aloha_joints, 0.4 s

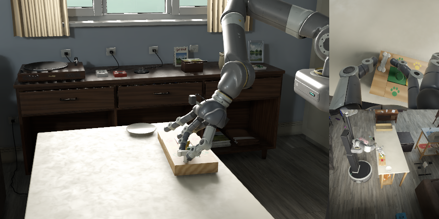R joints 51 68 64 138 57 -58 17, 549 110 80, 56 18 -81, 33 -94 2, 33, tips 0 -30 176, 30 124 158, 0 27 178, -30 125 157. Torso joints 780. Base. Camera 676 1216 563, -5 -95 -30, -100 5 0
[0.885, 1.195, 1.113, 2.413, 0.990, -1.019, 0.299, 0.22, 0.000, -0.030, 0.176, 0.030, 0.124, 0.158, 0.000, 0.027, 0.178, -0.030, 0.125, 0.157, 0.780, 0.000, 0.000, 0.000]

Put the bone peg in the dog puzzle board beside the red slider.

[0.885, 1.195, 1.114, 2.413, 0.990, -1.019, 0.298, 0.13, 0.000, -0.021, 0.176, 0.030, 0.125, 0.156, 0.000, 0.021, 0.178, -0.030, 0.125, 0.156, 0.780, 0.000, 0.000, 0.000]
